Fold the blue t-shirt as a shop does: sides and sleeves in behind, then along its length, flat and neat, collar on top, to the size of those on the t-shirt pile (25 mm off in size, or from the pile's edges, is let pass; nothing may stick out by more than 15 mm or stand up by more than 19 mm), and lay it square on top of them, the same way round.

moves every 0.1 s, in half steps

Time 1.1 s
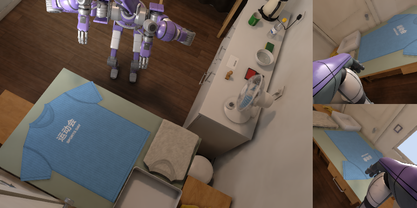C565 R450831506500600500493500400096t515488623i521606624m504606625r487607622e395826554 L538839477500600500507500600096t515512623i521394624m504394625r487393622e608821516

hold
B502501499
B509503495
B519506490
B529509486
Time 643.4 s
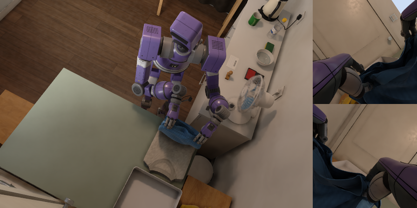C565 R584851372486585449477447418002t514543622i518561626m504560626r487555622e540868441 L625851353468585458552553567002t523458622i525439626m503444625r488448622e664869445

hold
hold
R494508490506500500500 L494508490505500497500
R491514479511502499500 L491514479508500494500
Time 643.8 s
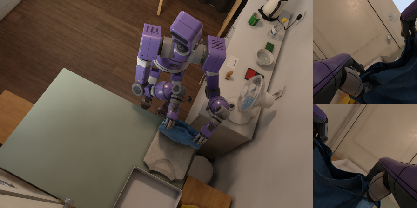C565 R584853371486586451477449417002t514543622i518561626m504560626r487555622e540868441 L624852352469586460552551568002t523458622i525439626m503444625r488448622e664868444

R489516472511500497500 L488516474508500492500
R488514474511500497500 L488516474510500492500
R486514476511500497500 L488514474510500492500
R488516474511500497500 L488514474510500492500
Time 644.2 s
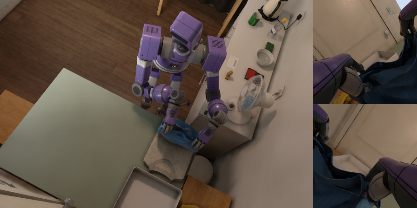C565 R581856366488590458476457413002t514543622i518561625m504560626r487555622e540867440 L622856346474590466555543572002t523458622i525440626m503444625r488448622e663866437

R488516474511500497500 L488516474508498492500
R488516474511500497500 L486516476508500492500r500501500
R488516476511500497500 L488516476508500494500
R489518479511500497500 L491518479508500494500
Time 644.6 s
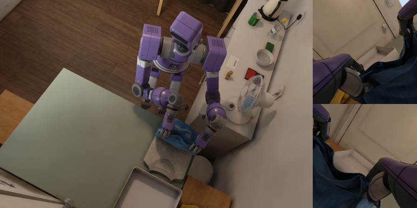C565 R579859361490594466475465410002t514543622i518561625m504560625r487555622e541866438 L620859341478593472557536574002t523459623i525440626m503444625r488449622e661864431

R491518479511500497500 L491520479510500492500
R491518479511500497500 L491518479510500492500
R491518479511500497500e495492488 L490518481508500494500
R490518481509500496500 L490518481508500494500
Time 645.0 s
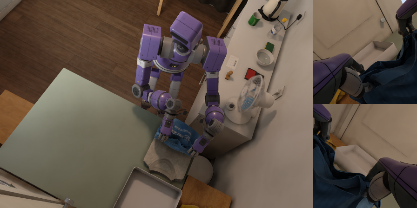C565 R577863357492596474474473407002t514543622i518561625m504559625r487555622e541865436 L618863337483596478558528576002t523459623i525440626m503444625r488449622e659862426

R490518481509502496500 L489518479508500492500
R491520479511500497500 L489518479508500492500
R491518477511500497500 L491518479510500494500
R489518479511500497500 L491518479510500494500
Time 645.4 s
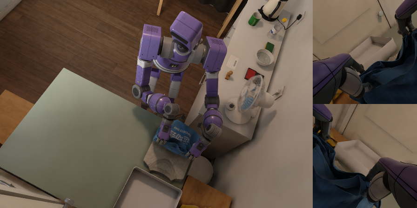C565 R575867352495598482473481405002t514543622i518561625m504559625r487555622e541863433 L616867333488598485560519578002t523459623i525440626m503444625r488449622e657859421

R490520481511500497500e493490486 L490520481508500492500
R492520481511500497500e488488482 L490520481508500492500
R492520483511500497500e486486482 L490520481510500492500
R492522483511500497500e488486482 L490522483510500492500
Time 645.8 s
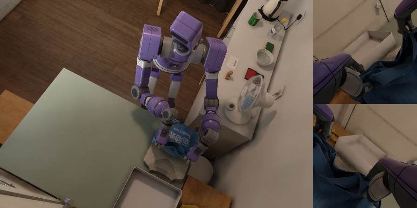C565 R574872349497599490473490404002t514543622i518561625m504559625r487555622e539861430 L614872329494599492560510579002t523459623i525440626m503444625r488449622e654856416

R490520481511500497500e488486482 L490520483508500492500
R490522481511500497500e489486480 L492522483508500492500
R492520481511500497500e489484480 L492520481510500492500
R492522483512500495500e490484481 L490520481510500492500
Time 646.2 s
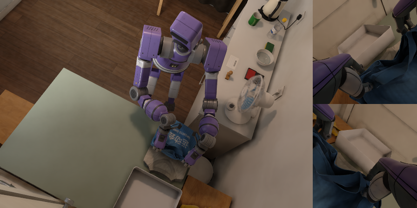C565 R572876345499600499473499404002t514543622i518561625m504559625r487555622e537858426 L613876326499600499561501579002t523459623i525440626m503444625r488449622e651852411

R492520481512500495500e492482481 L490520481510500492500
R490520483511500497500e492484481 L491522485508500494500
R495512488 L494512490505500495500
hold
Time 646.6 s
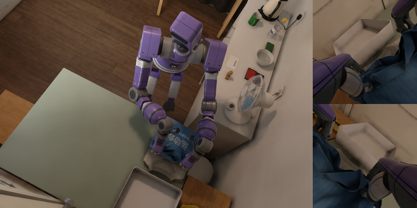C565 R571880343501600505473505404002t514543622i518561625m504559625r487555622e535855423 L611880323504600505561494579002t523459623i525440626m503444625r488449622e647849407

R500498500500500500500
L502500501
hold
hold
hold
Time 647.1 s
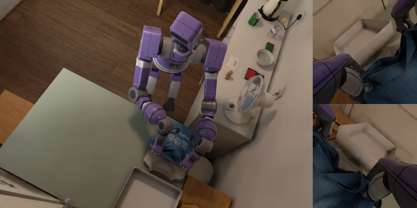C565 R570880343501600505473505404002t514543622i518561625m504559625r487555622e535855422 L612880323503600504561494579002t523459623i525440626m503444625r488449622e647849407

hold
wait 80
R499504496502500499500 L497504495
R498508491505500497500 L496510491502500499500
R497512487507500498500 L497512487505500497500e498480485
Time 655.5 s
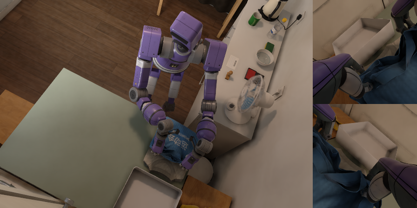C565 R570881342502600508473508404002t514543622i518561625m504559625r487555622e536854422 L611881322504600506561493579002t523459623i525440626m503444625r488449622e646848406

R497512487507500498500 L497512487505500495500e501476482
R497512487504500499500 L499510487505500495500
R499512487504500499500 L497512489505500495500
R499514489507500498500 L495514486505500497500
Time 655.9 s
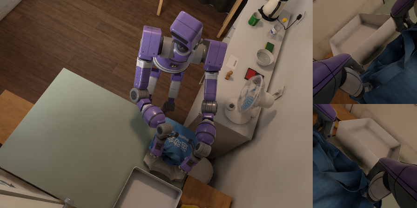C565 R570883339503599512473512404002t514543622i518561625m504559625r487555622e537852420 L611883320507599510560488579002t523459623i525440626m503444625r488449622e645843403

R497516489507500498500 L497518487505500497500
R495520488507500498500 L495518488505500495500
R497518489505500497500 L496518491503500495500
R498512493504500499500 L498512493
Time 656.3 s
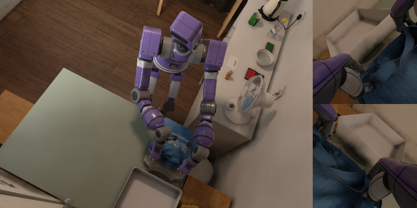C565 R569887337505598517474517405002t514543622i518561625m504559625r487555622e538851418 L610887318510599513560483578002t523459623i525440626m503444625r488449622e642839400

hold
hold
hold
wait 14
R497500495 L497500495
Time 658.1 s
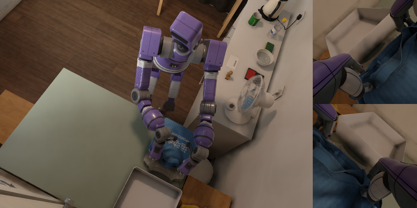C565 R569887337505598517474518405002t514543622i518561625m504559625r487555622e538850418 L610887318510599513560484578002t523459623i525440626m503444625r488449622e641839400

R496500491t504523489i502482493m501491496r500500499 L496500493502500501500t496475488i495521491m501508496r500499500
R497500489498500499500t502507497i502492497m500497498r500504500 L496500493500500500500t494491496i496510496m501500499r500493500
R498500491t501494501i502498499m500500499r500506500 L495502495t492503501i496504498m501498500r500492500
R498502493498500501500t500485502i502506500m500507500r500511500 L495502495498500501500t492512502i497496499m501492500r500489500
